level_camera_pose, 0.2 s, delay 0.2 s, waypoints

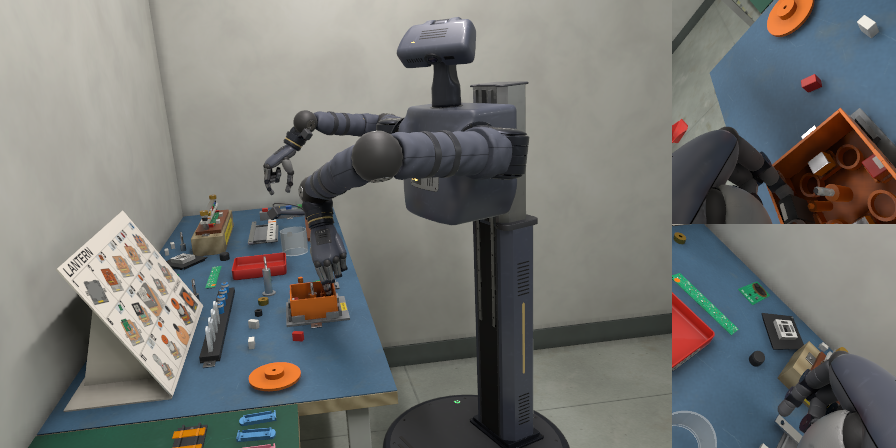R -206 363 1809, 0 100 0, -97 0 -25, 20, tips 15 23 124, 15 72 125, 6 44 74, -10 40 66, -21 39 59. L -63 491 1282, 9 98 18, -9 -17 98, 8, tips 15 -31 124, 15 -62 126, 6 -45 63, -10 -43 56, -22 -42 51. Base. Camera 555, -2 26 97, 100 9 0
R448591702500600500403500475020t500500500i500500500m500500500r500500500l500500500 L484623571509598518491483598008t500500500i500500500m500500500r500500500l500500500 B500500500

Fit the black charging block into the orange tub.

R448591702500600500403500475019i500499500 L485624571509598518491483598000t501486496i502514496r500501500l501501500
